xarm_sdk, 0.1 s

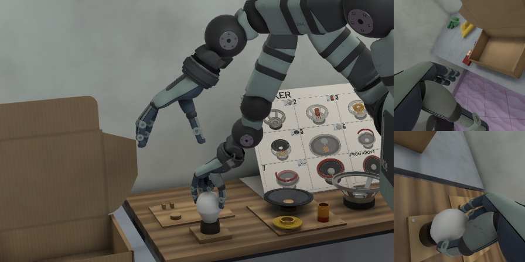R 474 -278 85, 1 0 -100, 87 -50 0, 36, tips 13 5 104, 13 70 105, 5 37 55, -9 35 48. L 525 68 337, 0 0 -100, -100 0 0, 81, tips 13 10 103, 18 -89 104, 3 -89 105, -11 -90 102. Base. Camera 438 1157 645, 4 -96 -26, -100 -3 -3
right.set_servo_cartesian([474.4, -278.2, 85.2, 179.8, -0.3, 60.2])
right.set_gripper_position(381)
right.move_thumb(12.7, 5.0, 104.4)
right.move_index(13.1, 70.3, 105.5)
right.move_middle(5.3, 37.1, 54.6)
right.move_ring(-8.8, 35.3, 48.4)
left.set_servo_cartesian([525.1, 67.8, 337.2, 179.9, 0.0, -90.0])
left.set_gripper_position(850)
left.move_thumb(12.6, 10.3, 103.3)
left.move_index(17.7, -89.0, 104.3)
left.move_middle(3.4, -89.5, 105.3)
left.move_ring(-10.6, -90.1, 102.1)
base.move(0.0, 0.0, 0.0)

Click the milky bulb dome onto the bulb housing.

right.set_servo_cartesian([474.5, -278.5, 82.7, 179.8, -0.3, 59.8])
right.set_gripper_position(390)
right.move_thumb(12.7, 4.1, 104.4)
right.move_index(13.1, 71.2, 105.5)
right.move_middle(5.3, 37.1, 55.6)
right.move_ring(-8.8, 34.2, 49.0)
left.set_servo_cartesian([525.4, 67.8, 337.0, 179.9, 0.0, -90.0])
